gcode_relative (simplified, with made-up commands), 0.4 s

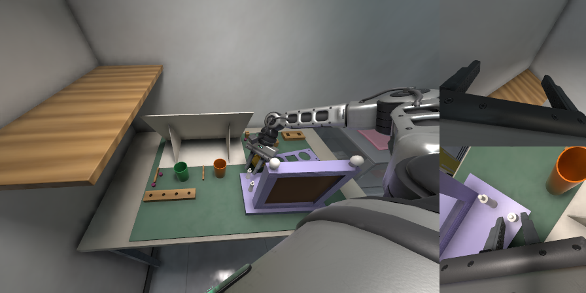R 359 -318 85, -16 48 -86, 95 32 0, 29. L 534 146 805, 85 27 -45, 30 -95 0, 110. Base. Head -29 46. Camera 111 -39 576, 61 -33 -72, -48 -88 0

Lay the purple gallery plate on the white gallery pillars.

T1 G91 G1 X6.7 Y-46.6 Z25.3 A-8.0 B-2.5 C-6.1 S28.9
